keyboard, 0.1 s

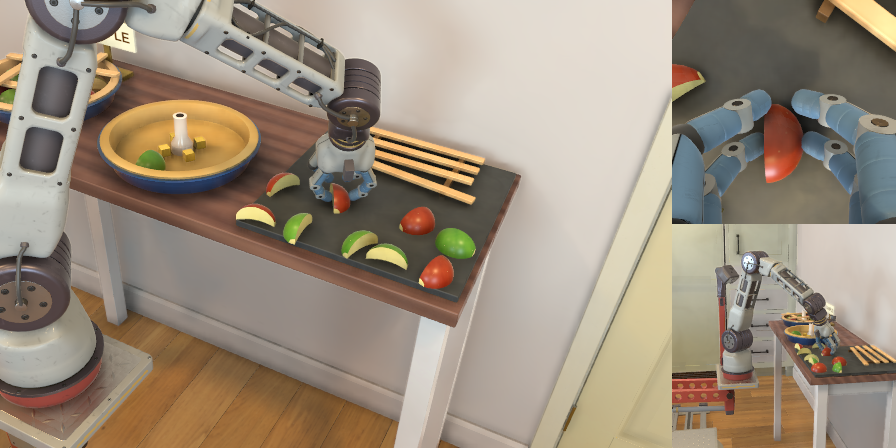R 53 644 978, -1 90 44, 99 -4 11, 14, tips 19 -16 146, 18 14 145, -18 21 147, -18 -21 147. Base. Camera 683, 4 60 80, 100 -7 0

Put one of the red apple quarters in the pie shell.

> r2 x1
